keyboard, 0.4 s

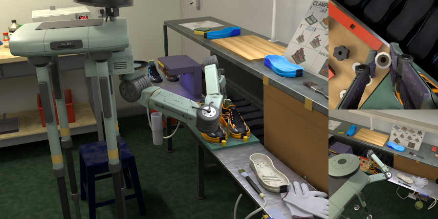R 259 746 1918, 26 88 39, 83 0 -56, 20. Base. Camera 859, -2 38 92, 100 5 0

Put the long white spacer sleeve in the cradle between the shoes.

> r9 s1 x6
